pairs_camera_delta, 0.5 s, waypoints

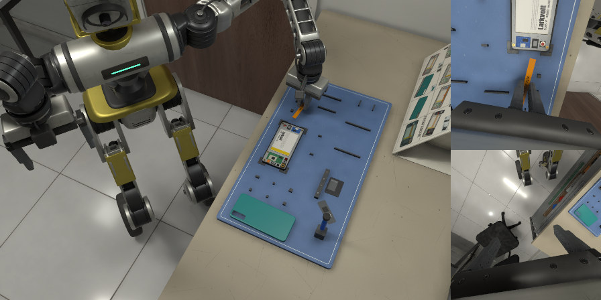R -319 4 825, 4 55 83, 92 -35 19, 110. L 237 -140 1296, 4 55 84, -81 -47 35, 10. Base. Camera 1059, -4 -55 -83

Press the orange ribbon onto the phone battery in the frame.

R: position x=+0 y=+0 z=+0 | L: position x=-42 y=+81 z=-51 rotation rx=-0.1 ry=-3.8 rz=-5.9 grip=-2 | base forward=+0 left=+0 turn_left=+0.0
